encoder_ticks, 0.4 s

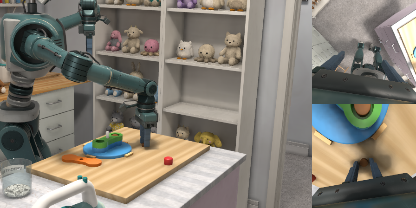R joints 75 64 -96 95 -98 72 22, 447 -366 38, 0 0 -100, -17 99 0, 32. L joints 107 40 -73 133 -61 100 -82, 263 118 316, 0 0 -100, 0 -100 0, 110. Torso joints 459. Base. Camera 166 -1948 585, 19 95 -24, 98 -19 3
2902,2779,961,3123,931,2864,2300,32,3264,2497,1212,3566,1350,3185,1120,110,459,0,0,2048

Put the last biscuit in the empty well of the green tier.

2902,2779,961,3123,932,2864,2299,20,3264,2497,1212,3566,1350,3185,1120,110,459,0,0,2048
